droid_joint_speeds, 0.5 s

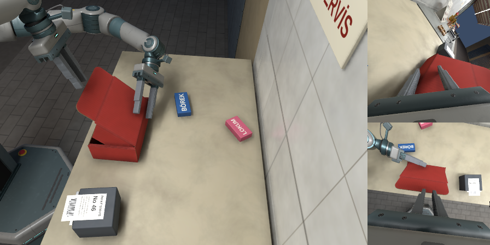R joints 134 17 -108 103 -66 77 79, 566 -21 272, 29 -1 -96, 0 -100 1, 22. L joints 83 31 -83 69 138 -61 -8, 732 33 93, -4 -87 -50, -49 -41 77, 60. Torso joints 534. Base. Camera 933 -628 815, -5 66 -75, 100 9 1

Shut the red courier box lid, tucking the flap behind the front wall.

[-0.11, -0.14, 0.03, -0.37, 0.17, 0.18, -0.20, 0.83, 0.00, 0.01, 0.00, 0.01, 0.00, 0.01, 0.00, 0.53, 0.000, 0.000, 0.000, 0.000]
